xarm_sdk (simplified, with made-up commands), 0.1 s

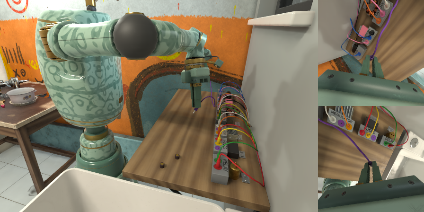R 486 -208 180, 10 -26 -96, 38 -88 28, 9. L 583 263 177, 42 6 -91, -90 -12 -42, 10. Base. Camera 415 -810 433, -9 91 -40, 100 10 0
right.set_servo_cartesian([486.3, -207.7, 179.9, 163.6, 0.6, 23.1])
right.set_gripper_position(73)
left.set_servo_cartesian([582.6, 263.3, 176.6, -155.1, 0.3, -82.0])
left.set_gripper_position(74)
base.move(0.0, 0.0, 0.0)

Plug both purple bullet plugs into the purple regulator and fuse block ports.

right.set_servo_cartesian([526.0, -227.5, 188.2, 164.7, -11.5, 16.0])
right.set_gripper_position(0)
left.set_servo_cartesian([619.6, 229.3, 184.9, -156.9, -12.5, -71.3])
left.set_gripper_position(0)
base.move(0.1, 0.1, 0.0)
